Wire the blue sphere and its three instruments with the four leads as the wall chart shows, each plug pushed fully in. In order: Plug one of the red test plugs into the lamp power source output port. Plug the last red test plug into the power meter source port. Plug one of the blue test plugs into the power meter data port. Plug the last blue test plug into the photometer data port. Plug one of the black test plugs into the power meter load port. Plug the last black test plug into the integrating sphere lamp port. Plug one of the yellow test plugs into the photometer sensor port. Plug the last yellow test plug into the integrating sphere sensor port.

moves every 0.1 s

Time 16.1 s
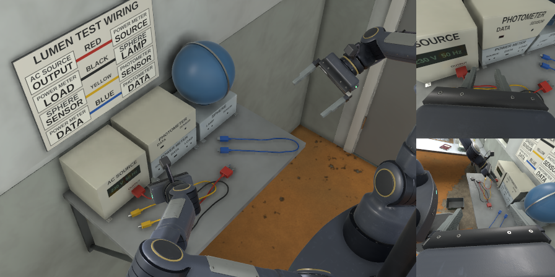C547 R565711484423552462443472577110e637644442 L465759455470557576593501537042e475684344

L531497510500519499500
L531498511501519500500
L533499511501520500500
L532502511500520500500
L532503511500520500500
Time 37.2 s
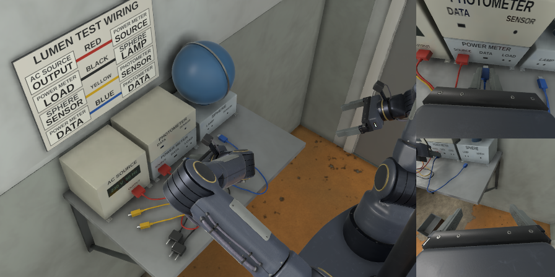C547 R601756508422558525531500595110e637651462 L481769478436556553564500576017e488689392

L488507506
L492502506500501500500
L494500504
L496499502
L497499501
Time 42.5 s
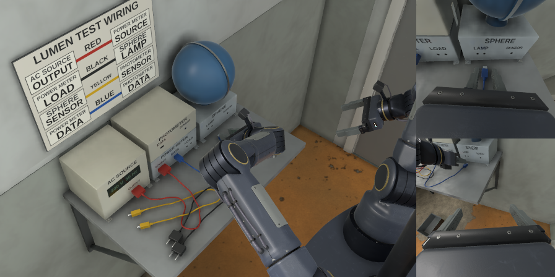C547 R601757508422558525531500595110e637651462 L511771508446556563576500565028e506698414

L495512504
L495513504
L495511503
L497508502
L498503501
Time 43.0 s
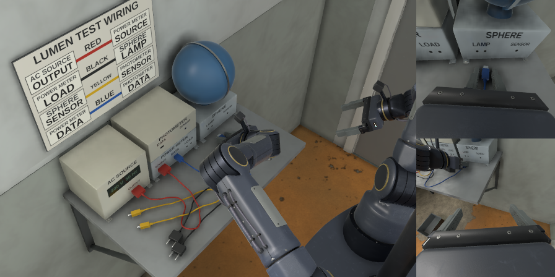C547 R601757508422558525531500595110e637651462 L508777510446556563576500565028e506702416

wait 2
L500499498500500500472
hold
L500499499
hold
L501499499
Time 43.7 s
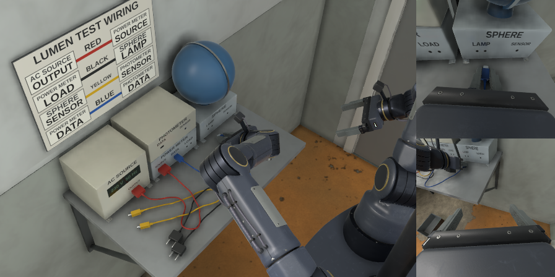C547 R601757508422558525531500595110e637651462 L508777511446556563576500565017e507703416

hold
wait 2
L499493497
L497485495500499500500
L493473489500498500500
L489464482500497500500
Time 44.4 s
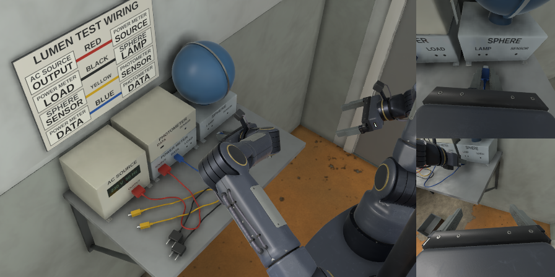C547 R601757508422558525531500595110e637651462 L507772509445556562575500566017e505699414

L482461472500497500500
L477464464500497500500
L471469458500497500500
L469474456500497500500
L466480454500497500500
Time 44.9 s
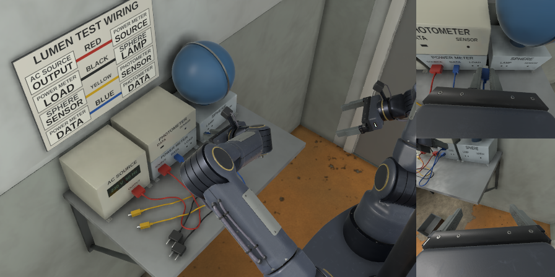C547 R601757508422558525531500595110e637651462 L495755491442556560572500569017e496682397

L466484455500497499500
L465488457500496500500
L465491461500496500500
L466495470500497500500
L469498479500497500500
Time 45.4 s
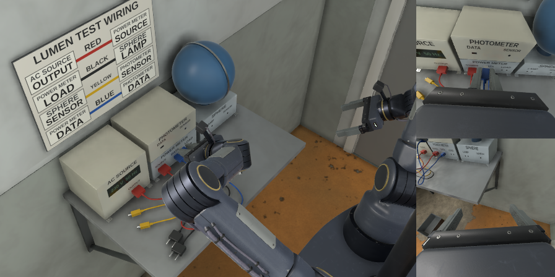C547 R601756508422558525531500595110e637651462 L478749471439556557568500573017e489673378

L475500491
L482500501500498500500e494506497
L488500505
L492500505
L496499503
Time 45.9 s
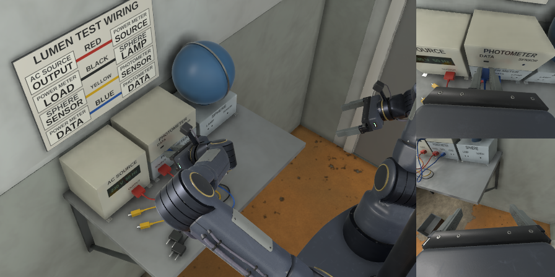C547 R601757508422558525531500595110e637651462 L469750471438556555566500575017e487675375

L498499501
hold
hold
hold
L498499500
L497499502
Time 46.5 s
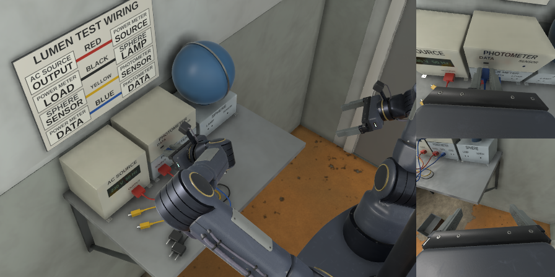C547 R601756508422558525531500595110e637651462 L468750472438556555566500575017e487675376

L495499504
L494498505
L493498505501501501500
L492499506
L491499507501500501500
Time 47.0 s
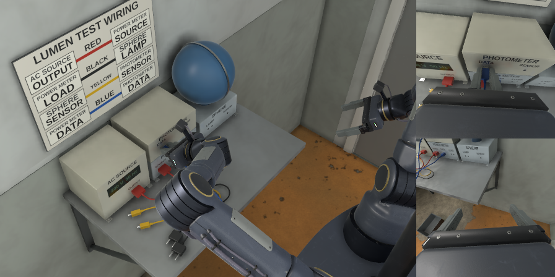C547 R601756508422558525531500595110e637651462 L466750474438556555567500575017e486676376

L491499507
L493499505
L494499504500500500500
L497499501
L500499498
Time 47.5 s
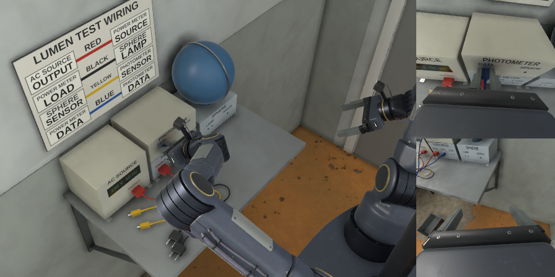C547 R601756508422558525531500595110e637652462 L465750475438557554566500575017e487676377

L501499498
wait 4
L501499498
hold
hold
R500499497500498500460 L502499497500500500514
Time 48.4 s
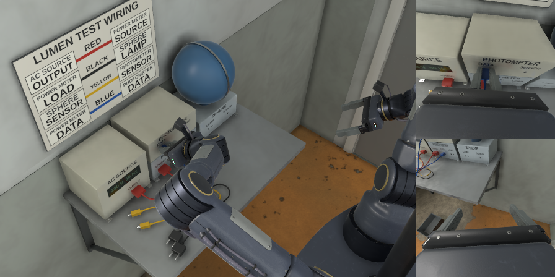C547 R601757508422558525531500595110e637651462 L465750475438556555566500575017e486676377

R500499494500494500460
R499499490500489500460
R497500485500485500500
R491500481500482500460
R486500477500480500461
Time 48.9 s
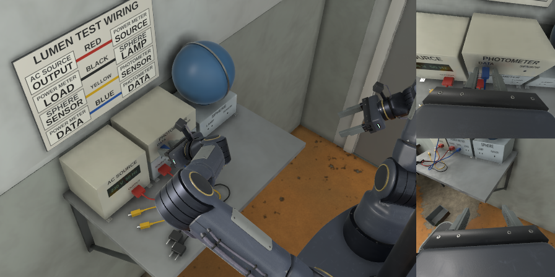C547 R599757503419558509511500599068e637653464 L465750474438556555566500575031e487676376

R481499473500480501500 L501495495
R477500470500480501500 L502490490500501500500
R472500468500480500500 L501482478500504500500
R467500466500480500500 L498479467500507500500
R463500464500480500500 L492479457500509500500
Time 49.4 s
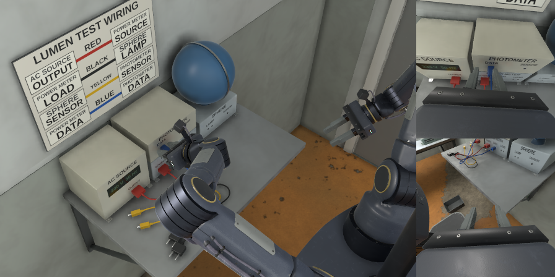C547 R586757488421557480476500597043e634653466 L465744467441556558570500571031e488670367

R460500462500480500500 L486483451500510500500
R459501463500481500500 L482489449500510499500
R458501463500482500500 L479493449500510499500
R457501463500482500500 L477496449500509500500
R456501463500482500500 L476498449500508500500
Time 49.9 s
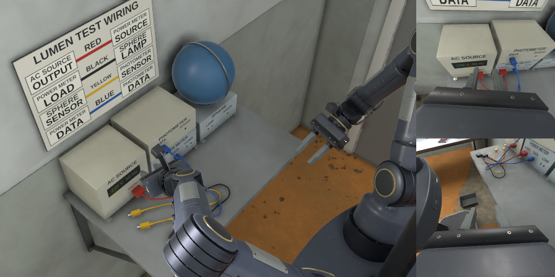C547 R565758470432557454444500583043e626654469 L456738441452556567581500558031e495660339

R455502465500483500500 L475500450500508500500
R455502466500483500500 L474501449500509500500
R456502467501484501500 L474502451500509500500
R455502468501484501500 L473503450500509500500
R455502469500485500500 L474504452500509500500
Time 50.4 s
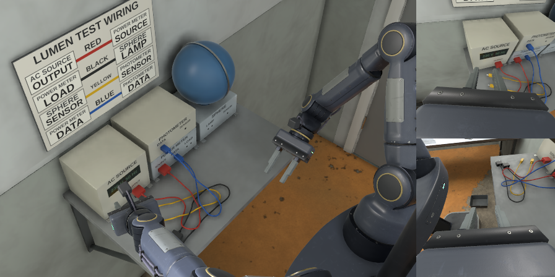C547 R541759452449558436422500562043e610659476 L443739416463557574589500545031e499662318

R454503469500487500500 L473505452500510500500
R453503470500491500500 L476505456500512500500
R452503471500495501500 L480505461499512499500
R451504472500498501500 L487503473499511499500
R452504473 L493501485500508500500
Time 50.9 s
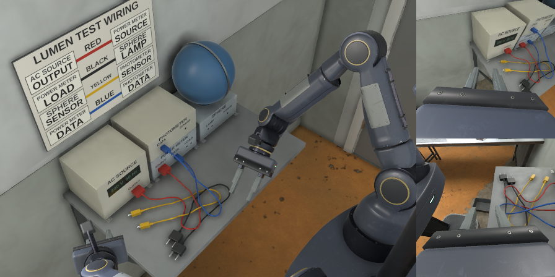C547 R516761437459558429413500550043e589666477 L431742395478558579596500527031e499668309

R452504475 L498500495
R451505475 L500499498500501500500
R452507478
R452507479
R456508483
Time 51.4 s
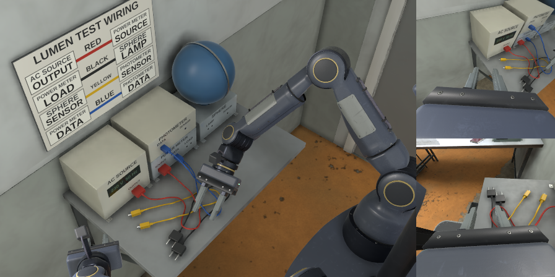C547 R491765424460558429413500549043e569674471 L430742394481557580597500523031e498670308

R462509486
R471509492
R479507496
R488505499
R494503500 L502499500
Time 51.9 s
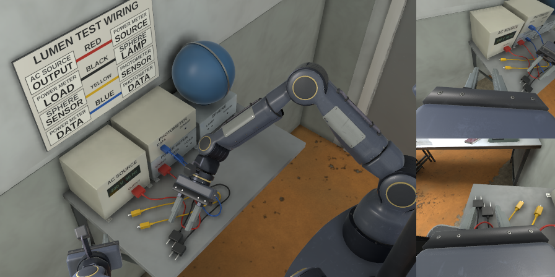C547 R477769419459557429413500550043e558682466 L430742394481557580597500524031e498670308

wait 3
R501499500
hold
R502499501 L502499502
hold
hold
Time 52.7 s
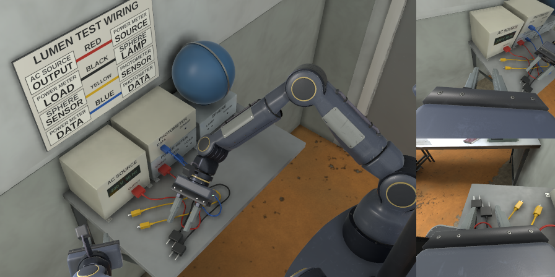C547 R476769419459557429413500550043e558682467 L430742395481557580597500523031e498670308

hold
R500504499
R498510497
R496515494500501500500
R496516493
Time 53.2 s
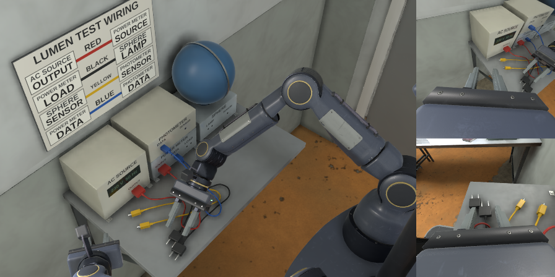C547 R475774418458557430414500551043e556685466 L430742395481557580597500524031e498670308

R497511495
R499507497
hold
R501501499
hold
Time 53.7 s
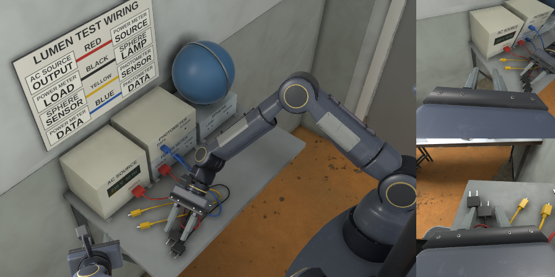C547 R474777417458557430414500551043e554688466 L430742395481557580597500524031e498670308

R501500500500500500460
R502499500500500500460
R502499500500500500460
hold
R501500500500500500468
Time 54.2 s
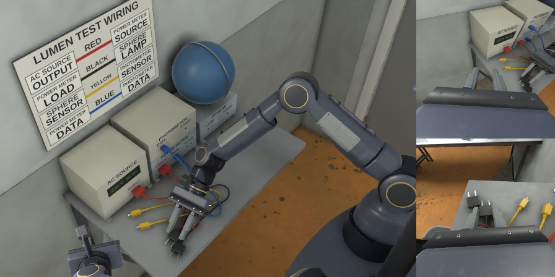C547 R474777417458558430414500551031e554688466 L430742394481557580597500524031e498670308

hold
hold
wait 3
R502496501
R504492503
R509486505500502501500
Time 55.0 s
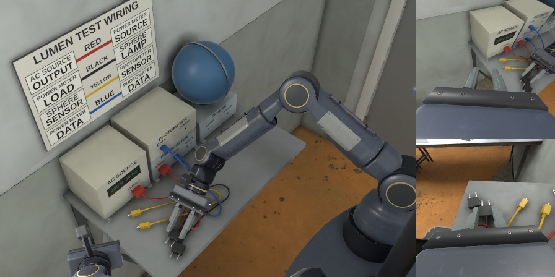C547 R474776417458558430414500551031e555687466 L430742394481557580597500523031e498670308

R516482508500505500500
R523478511500510500500 L502498500
R528477512500515500500
R529480514500518500500
R529483515500519500500
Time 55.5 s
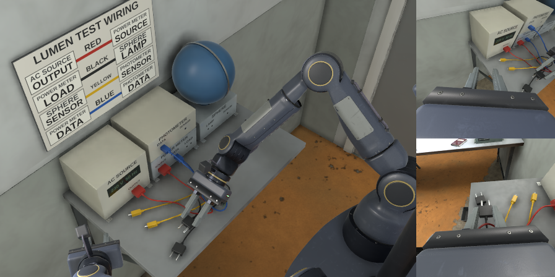C547 R485766422445558439426500567031e570676473 L431742394481557580597500523031e498669308

R527486517500519500500
R525489516500517500500
R524491516499516500500e550545555
R523492517500516500500e550561555
R521491521500517501500
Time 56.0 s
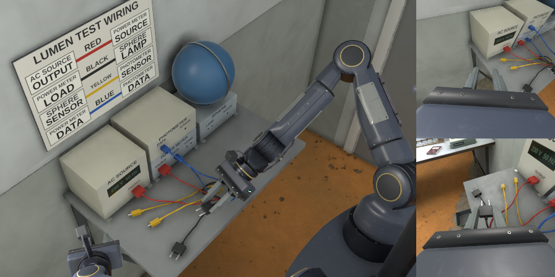C547 R498761431430558459450500587031e594689496 L430742395481557580597500523031e498670308

R520490523500518501500
R520492525500519500500
R519494527500520500500
R516496527500520501500
R514498529500521501500
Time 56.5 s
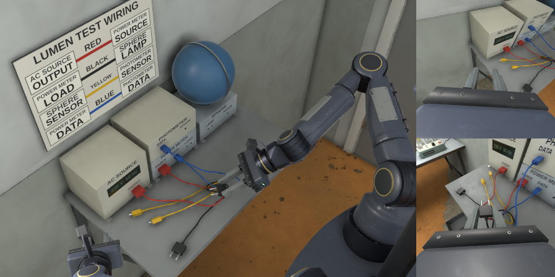C547 R507757444420557485482500598031e610704504 L431742394481557580597500523031e498670308

R512500530500521500500
R509502530500521500500e504515503
R506504530500520500500e499515502
R502505531500520500500e493515501
R498506532501520500500
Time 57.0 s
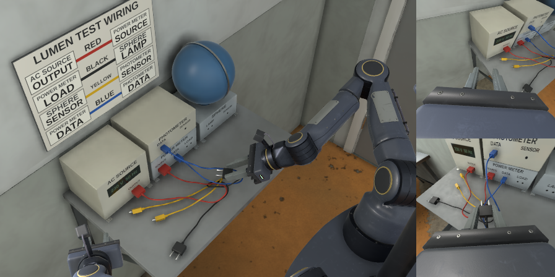C547 R511759459419557514517501598031e613712506 L431742395481557580597500524031e497669308

R494508532501521500500
R491510532500521500500
R486512531500521500500
R482513531500520500500
R478514530501518499500
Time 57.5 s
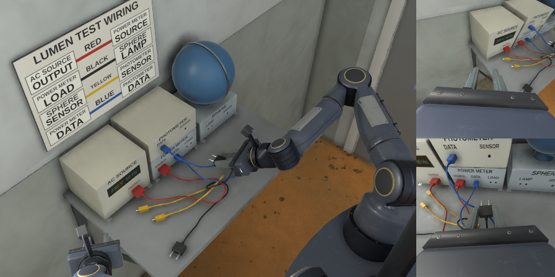C547 R504764476430558542552500586031e601719505 L431742395481557580597500524031e497669308

R477513527501516500500
R477512522500511500500
R480510518500507500500
R483506514e490509497
R487502510
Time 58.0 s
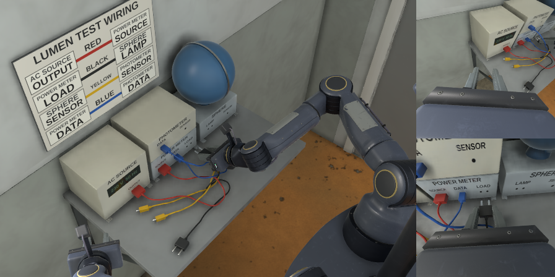C547 R493770487439558554566499575031e590723502 L430742395481557580597500524031e498669308

R490500508
R494499507
R497500504500500501500
R499499502
hold
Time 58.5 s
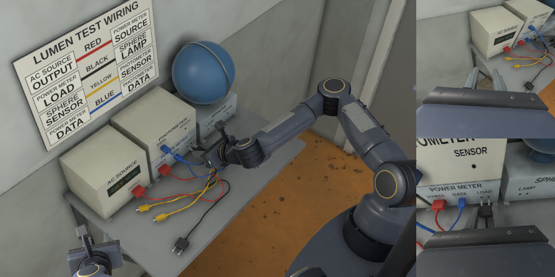C547 R489771490439557554566500575031e589724502 L430742394481557580597500524031e498669308

hold
hold
hold
hold
hold
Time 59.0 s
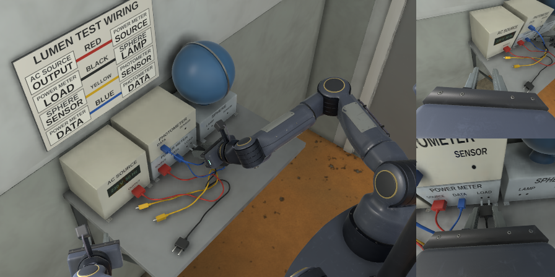C547 R489770490439557554566500575031e589724502 L430742394481557580597500524031e498669308

hold
hold
hold
hold
hold
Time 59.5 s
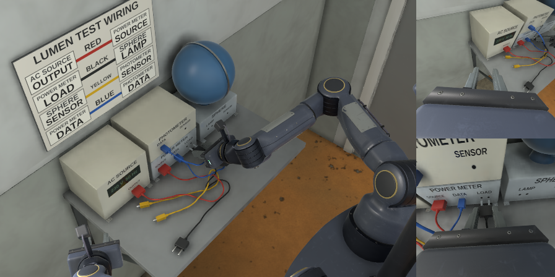C547 R489770490439557554566500575031e589724502 L430742395481557580597500523031e498669308

R499500502
R497500503
R496500505
R495499505
R494499506501500501500
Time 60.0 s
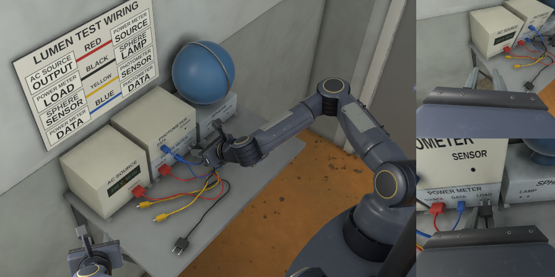C547 R487771492439557554566500575031e589724502 L430742395481557580597500524031e498669308

R493499506
R492500508501500502500
R491500509501500502500
R493500508502500502500
R493500508
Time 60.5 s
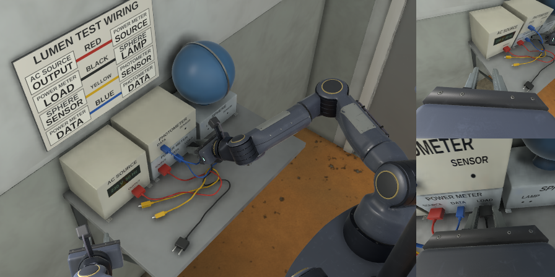C547 R485771494438556555566500575031e587725501 L431742394481557580597500523031e498669308

R494499507499500499500
R496498505497500497500
R500499502
R503499499501500501500
R503499498
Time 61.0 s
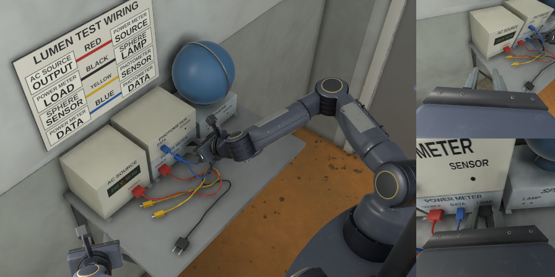C547 R484771495439558554566500575031e587724501 L430742395481557580597500524031e497670308

hold
hold
hold
R503498498500500500514
hold
hold
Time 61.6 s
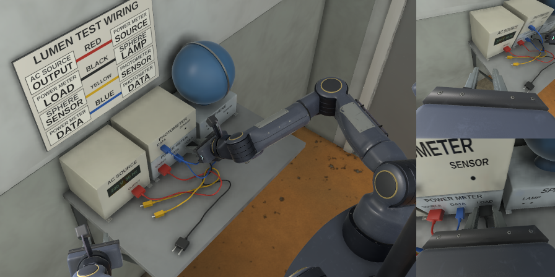C547 R484771495439558554566500575031e587724501 L430742395481557580597500524031e498669308

hold
hold
hold
R501499501
R502494499
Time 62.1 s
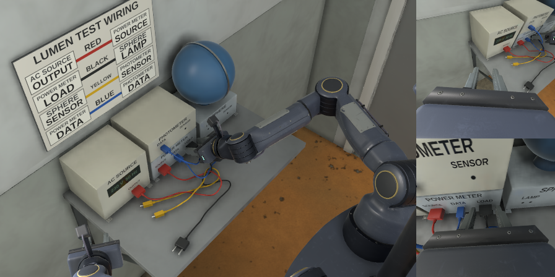C547 R485770494439558554566500575045e587724501 L431742395481557580597500523031e498669308

R504486495500499500500
R506476489500495500500
R507470484500491500500
R507470479500486501500
R505474475500483500500e517487504
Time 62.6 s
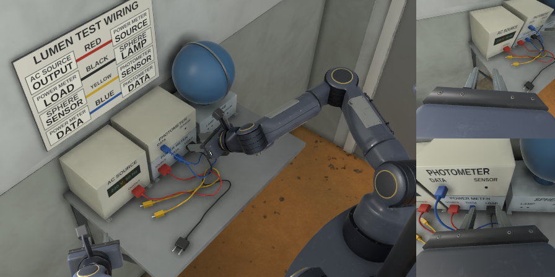C547 R487758487431557544554500584045e592716502 L431742394481557580597500523031e498669308

R504478472500481500500e516489503
R503482470500480500497
R502486468500480500500
R501490465500479500500
R500493464500479500500
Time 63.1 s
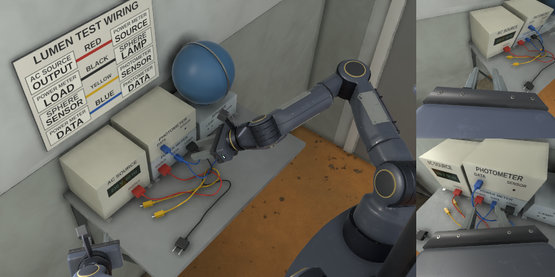C547 R488751470420558518522499598042e599710503 L431742395481557580597500523031e498670308

R500496463500479500500
R499499462499480500500
R499501462499480500500e497501500
R498504462500480501500e493502499
R498506462500480501500e491500498
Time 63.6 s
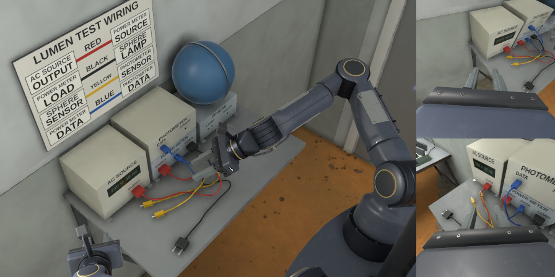C547 R486751451419557489486499599042e598708503 L431742395481557580597500524031e498669308

R498509461500479500500e487497496
R498509462500479500500e485497495
R497510463500479500500e482498494
R497512466499480500500
R497513468500480500500
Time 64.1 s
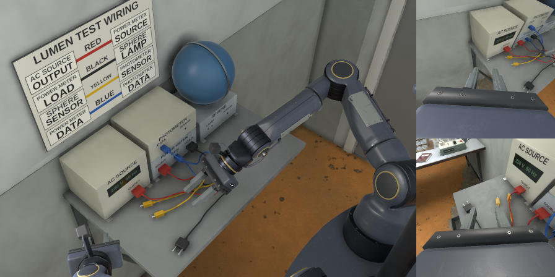C547 R484757432428557460451500587042e590707500 L430742394481557580597500524031e498669308

R497514470500480500500
R498514471500480500500
R498514474500480500500
R498514476500479500500
R498514479500479500500
